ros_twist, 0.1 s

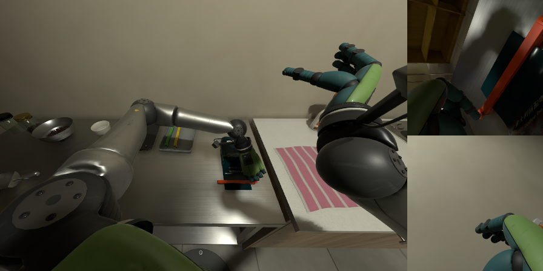R 496 44 471, 61 78 10, 74 -61 27, 96, tips 15 -12 123, 21 106 124, 4 106 125, -13 107 122, -28 104 102. L 482 55 39, 43 -35 -83, 79 59 17, 14, tips 15 -26 125, 16 -67 126, 6 -44 74, -10 -40 66, -22 -39 59. Camera 116 49 555, 58 43 -70, 59 -80 0

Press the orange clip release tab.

right_twist: {linear: {x: 0.000, y: 0.000, z: 0.000}, angular: {x: 0.00, y: 0.00, z: 0.00}}
right_gripper: {position: 0.096}
right_thumb: {thumb_x: 0.000, thumb_y: 0.000, thumb_z: 0.000}
right_index: {index_x: 0.000, index_y: 0.000, index_z: 0.000}
right_middle: {middle_x: 0.000, middle_y: 0.000, middle_z: 0.000}
right_ring: {ring_x: 0.000, ring_y: 0.000, ring_z: 0.000}
right_little: {little_x: 0.000, little_y: 0.000, little_z: 0.000}
left_twist: {linear: {x: 0.004, y: -0.022, z: 0.000}, angular: {x: 0.00, y: 0.00, z: 0.00}}
left_gripper: {position: 0.015}
left_thumb: {thumb_x: 0.000, thumb_y: 0.000, thumb_z: 0.000}
left_index: {index_x: 0.000, index_y: 0.000, index_z: 0.000}
left_middle: {middle_x: 0.000, middle_y: 0.000, middle_z: 0.000}
left_ring: {ring_x: 0.000, ring_y: 0.000, ring_z: 0.000}
left_little: {little_x: 0.000, little_y: 0.000, little_z: 0.000}
